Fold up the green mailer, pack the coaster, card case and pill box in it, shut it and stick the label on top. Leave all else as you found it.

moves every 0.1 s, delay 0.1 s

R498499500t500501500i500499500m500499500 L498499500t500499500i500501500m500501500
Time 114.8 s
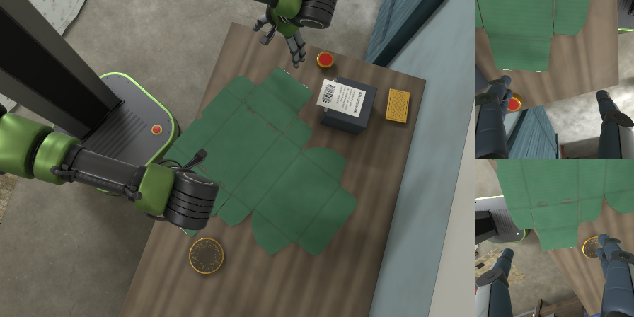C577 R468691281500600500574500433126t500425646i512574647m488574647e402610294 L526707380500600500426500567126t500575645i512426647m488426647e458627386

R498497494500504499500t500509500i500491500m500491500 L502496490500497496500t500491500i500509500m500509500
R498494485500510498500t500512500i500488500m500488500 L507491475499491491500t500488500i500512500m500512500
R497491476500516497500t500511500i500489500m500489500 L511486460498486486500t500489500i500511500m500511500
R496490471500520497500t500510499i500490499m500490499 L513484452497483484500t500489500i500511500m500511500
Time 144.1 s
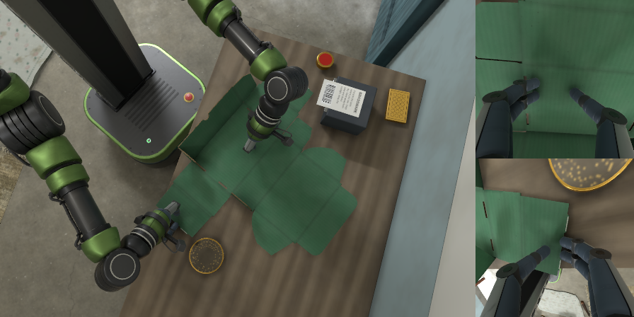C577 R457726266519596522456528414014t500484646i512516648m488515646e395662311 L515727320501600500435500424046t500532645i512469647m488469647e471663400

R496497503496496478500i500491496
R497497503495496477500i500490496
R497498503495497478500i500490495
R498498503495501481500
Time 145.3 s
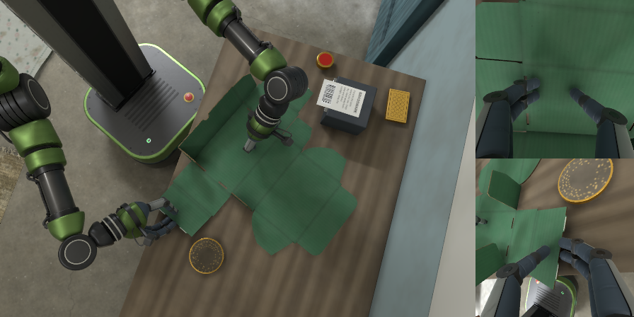C577 R456723266560579509461539416013t500484646i512514646m488515646e382670325 L515727320501600500435500424046t500532645i512469647m488469647e471663400

hold
R502498503500500500500
R504491505497499499500i500492498
R507484508494498499500
R510478512492498499500
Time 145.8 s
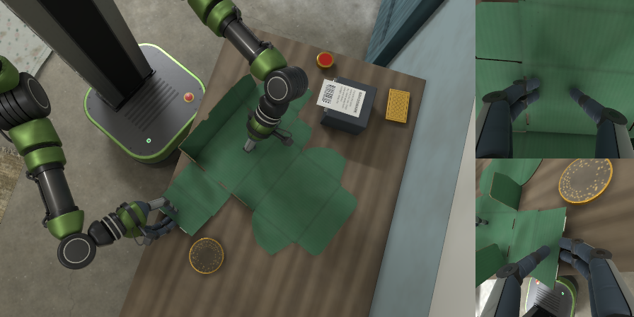C577 R456722267561579508462537416013t500484646i512514646m488515646e382670325 L515727320501600499435500424046t500532645i512469647m488469646e471663400

R513475515492499500500i500493498
R516474519493500500500
R519475523495501501500
R521480526496502502500
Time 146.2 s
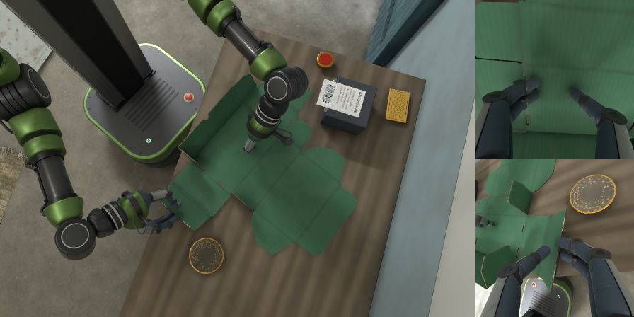C577 R459714270561580501462530412013t500484646i512513646m488515646e381672331 L515727320501600499435500424046t500532645i512469647m488469646e471663400

R523486527496502502500
R524491528497502502500i500496499
R521498526498503503500 Lm500498502
R512512514502505507500i500499499
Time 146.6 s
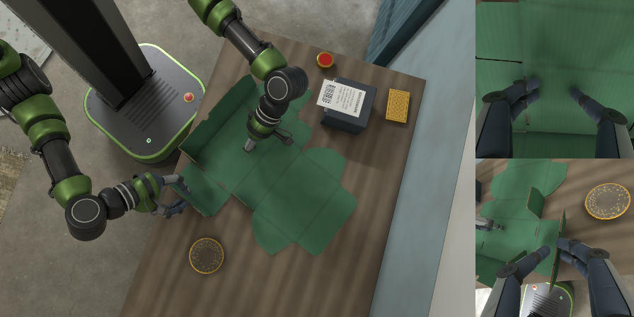C577 R466710278558581496459525412011t500484646i512510645m488515646e380673337 L515727320501600499435500424046t500532645i512469646m488469646e471663400

R503526500507507511500
R497535491510508513500i500501500 Li500499500
R495536488510507512500i500502501
R496532492507505509500i500502501
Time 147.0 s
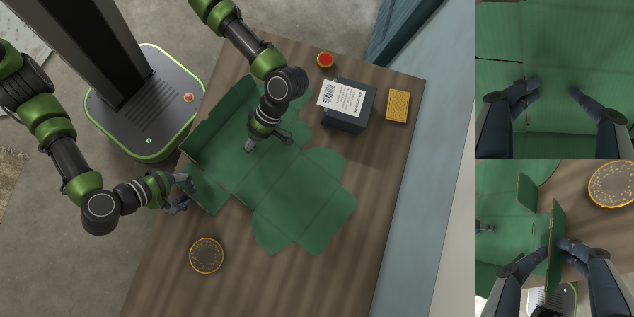C577 R467717279549587498450526417012t500484646i512511645m488515646e381673337 L515727320501600499435500424046t500533645i512469646m488469646e471663400

R498525497i500502501 Lm500497502
R503513503503501501500i500501501
R506503508503499499500i500501501
R509492511 Li500499501
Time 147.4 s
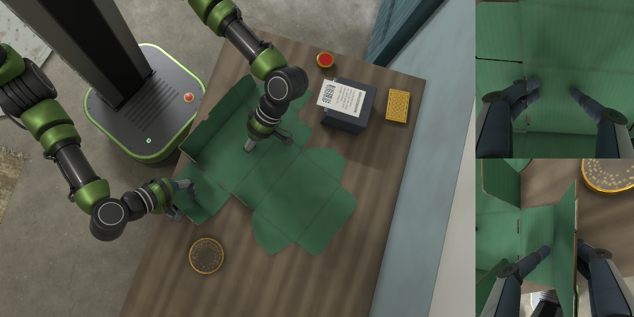C577 R467725278544590501446527420014t500484646i512515647m488515646e383672334 L515727320501600499435500424047t500533645i512469646m488469646e471663400

R511484513500500500500
R513477516497501502500i500497499
R516473519494503505500i500495498m500498500
R520471523492504507500i500493498
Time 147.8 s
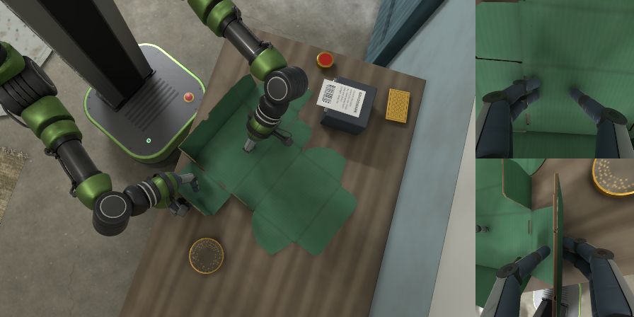C577 R470720282543590501446527420018t500484646i512520648m488519647e383672335 L515727320501600500435500424046t500532645i512468647m488469647e471663400

R522472526490504508500i500492498m500493499 Lt500504501
R524476528490505508500i500492498m500492498
R521479525491505508500i500493498m500491498
R509475510495503505500i500493498m500491498 Li500501500
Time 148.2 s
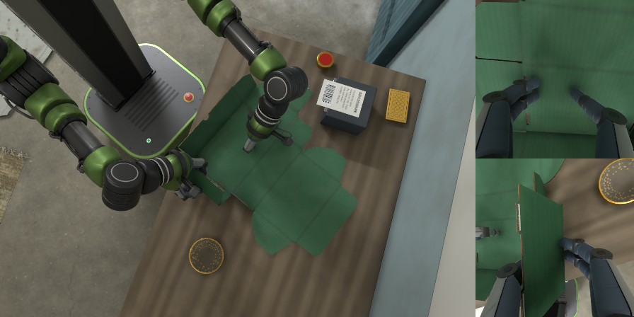C577 R476711288535593489440513421016t500484646i512515647m488518647e384673339 L515727320501600499435500424046t500532645i512468647m488469647e471663400

R495466494498501501500i500495498m500492498
R486452483i500499499 Lt500504501
R483448481501499499500i500503501
R488460486i500504502m500498499
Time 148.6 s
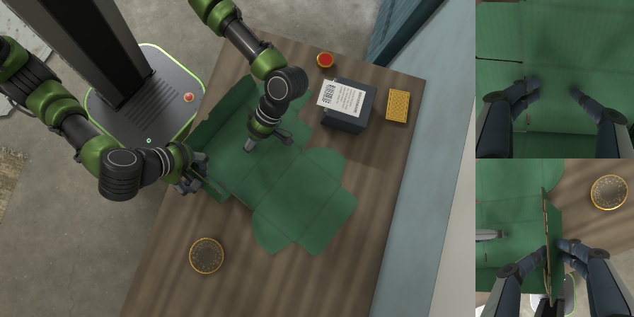C577 R475700287533593485438509422010t500484646i512510645m488511646e385673339 L515727320501600499435500424046t500533646i512469647m488469647e471663400

R494477493m500499500 Lm500496501
R498491498m500502501 Li500499500
R499497500500500500500i500501500m500504501
hold
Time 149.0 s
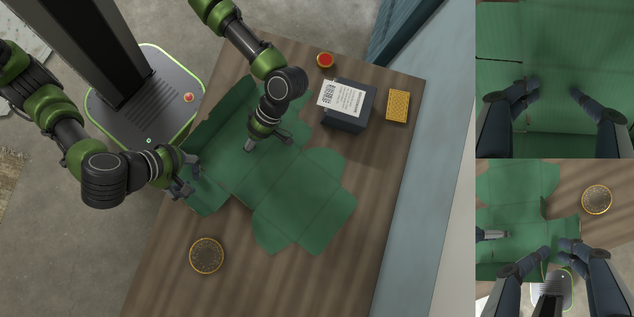C577 R473692285533594486439510421011t500484646i512514647m488511646e387672336 L515727320501600499435500424046t500533646i512469647m488469646e471663400

Lm500496502
R500500500 L496511504
Rm500501500 L497508502
L497505500t500503501
L492505494m500496502
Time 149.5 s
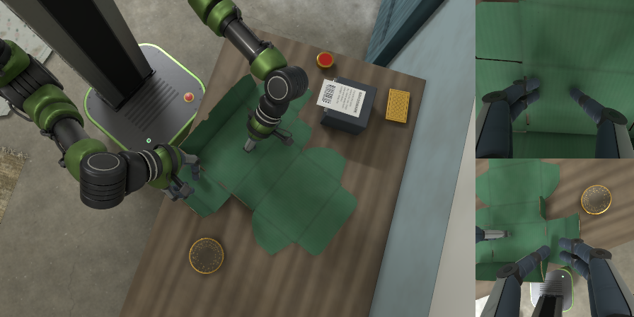C577 R473692285533593486439510421013t500484646i512514647m488514646e387672336 L515727320501600499435500424046t500532646i512469646m488469646e471663400

L487504488
L482504482i500501500
L479505479m500503501
L478505478t500494499i500504500m500507499
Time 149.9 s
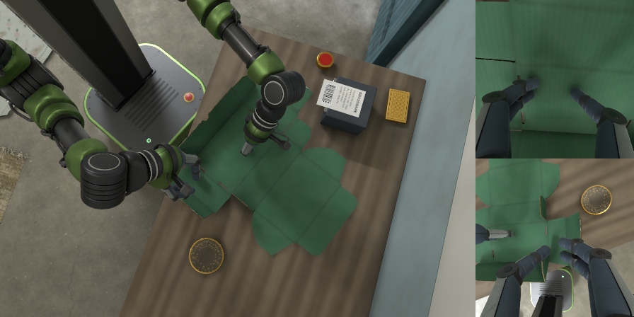C577 R473692285533593486439510421013t500484646i512514647m488515646e387672336 L512727317501600500435501424053t500533646i512468647m488459648e471663398

L479505479t500485496i500510498m500516497
L485503485t500477492i500516495m500523495
L491498491i500515496m500523496
L496486496t500512503i500492502m500503501
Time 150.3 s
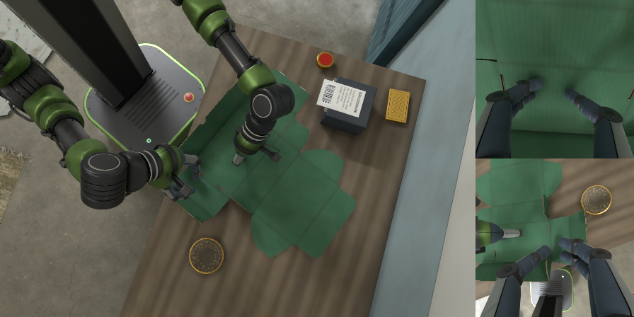C577 R473692285533593486439510421013t500484646i512514647m488515646e387672336 L507727311501600501435501424031t500520643i512477645m488466646e470661395

L498475499
L499477501
hold
Lm500498500
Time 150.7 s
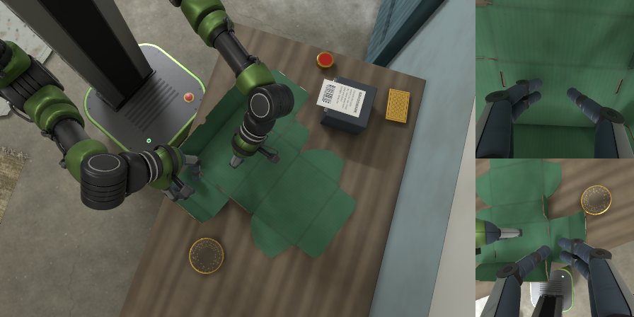C577 R473692284533593486439510421013t500484646i512514647m488515646e386672336 L506722309501600500435500424042t500530645i512471647m488471647e469661395

hold
hold
hold
hold
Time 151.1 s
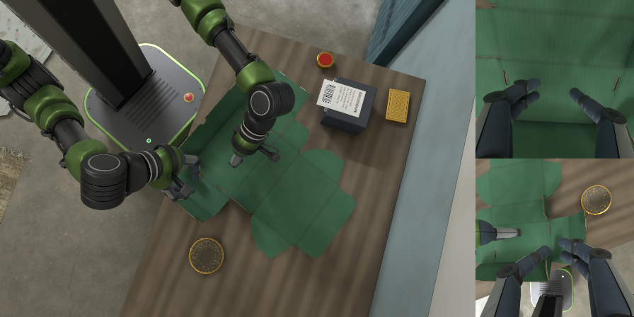C577 R473692284533593486439510421013t500484646i512514647m488515646e386672336 L506721309500600500435500424045t500532646i512470647m488469647e469661395

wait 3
L499500500 B500498500
B501489502
B502475505
B502464508
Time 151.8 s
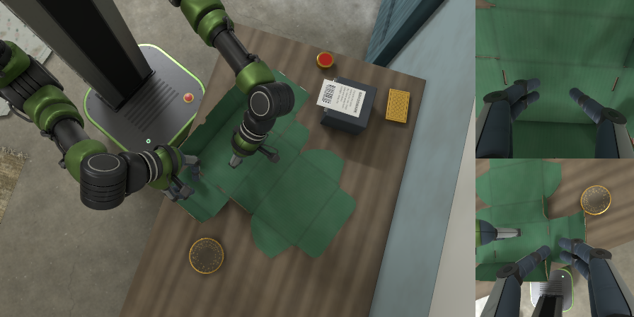C577 R472692284533593486439509421013t500484646i512514647m488515646e386672334 L505721309500600499435500424045t500532646i512470647m488469647e468661394

B502461508
B502469506
B501485503
hold
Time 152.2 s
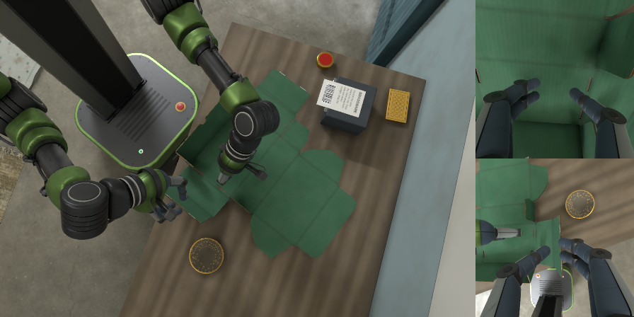C577 R465692272533593487441510420013t500484646i512514647m488515646e378672322 L497721297501600500437501422045t500532646i512470647m488469647e459661383

hold
hold
L498499499
hold
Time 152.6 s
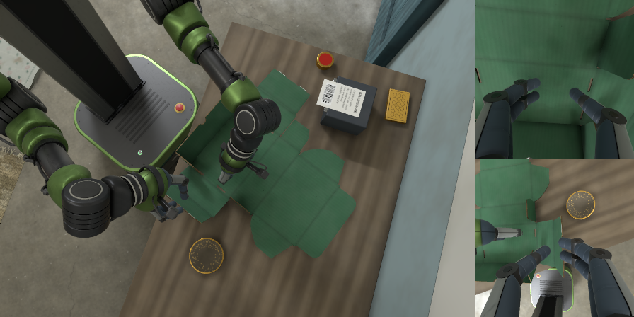C577 R467691274533593487441509420013t500484646i512514647m488515646e378672322 L499721300500600499437499422046t500532646i512470647m488469647e459662384

hold
hold
hold
hold
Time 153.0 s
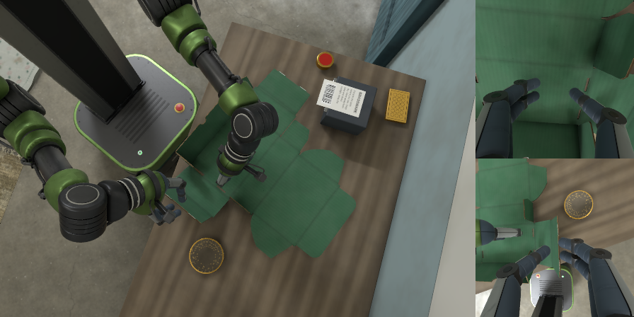C577 R465692272533593487441510420013t500484646i512514647m488515646e378672322 L498721298500600500437500422046t500532646i512470647m488469647e459661383

hold
hold
hold
R519502501502500503500t500497500i500503500m500503500 L512494516t500496500i500504500m500503500
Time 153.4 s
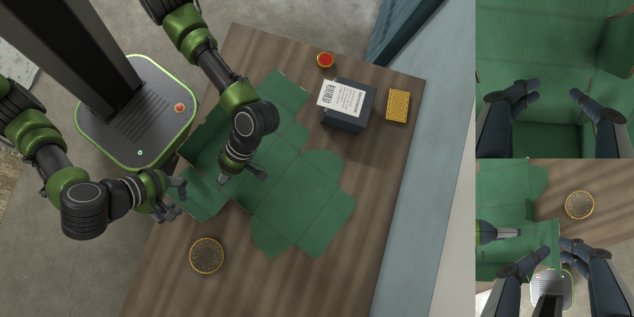C577 R466692273533593487441510420013t500484646i512514647m488515646e378672322 L498721298500600500437500422046t500532646i512470647m488469647e459661383

R540505501503501506500t500492500i500508500m500508500 L525489532t500488500i500512500m500512500
R558507502505501509500 L536485546t500488500i500512500
R565509502505501510500 L540483551t500488500i500512500m500512500
R566509503505501509500 L541482552t500494500i500506500m500505500
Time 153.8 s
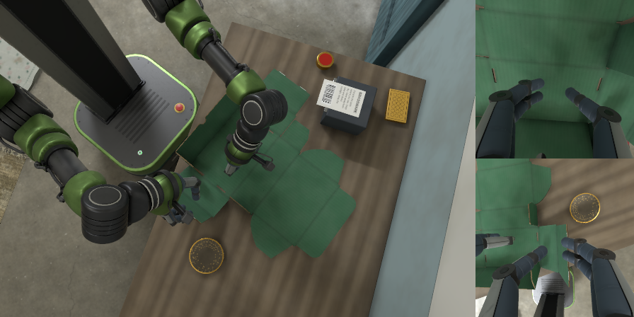C577 R475693273528595490440509421025t500479646i512520647m488520646e386669317 L504718305500600499437500422028t500523646i512478647m488477647e460663387

R562511503505501509500 L538482550t500496500i500505500m500505500
R551519502504501507500 L526486537t500497499i500503499m500503499
R538529502503501505500 L514492521t500492497i500506498m500506498
R522540501 Lt500499500i500501500m500502500
